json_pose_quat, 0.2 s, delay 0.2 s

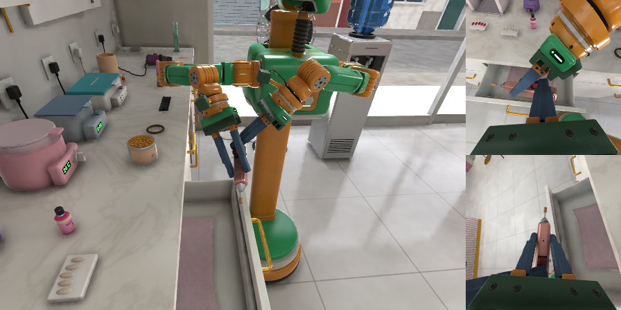R 435 -232 930, 59 32 -74, -19 -84 -51, 27. L 380 -233 961, 5 -70 -72, -98 -17 10, 0. Camera 900 -309 1287, -82 11 -56, 11 99 4
{"right": {"position": [0.435, -0.232, 0.930], "rotation": [0.227, -0.917, 0.174, -0.277], "gripper": 0.027}, "left": {"position": [0.380, -0.233, 0.961], "rotation": [0.276, 0.719, -0.584, 0.257], "gripper": 0.000}}

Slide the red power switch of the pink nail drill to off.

{"right": {"position": [0.434, -0.231, 0.931], "rotation": [0.226, -0.917, 0.175, -0.277], "gripper": 0.000}, "left": {"position": [0.385, -0.233, 0.960], "rotation": [0.274, 0.720, -0.582, 0.260]}}
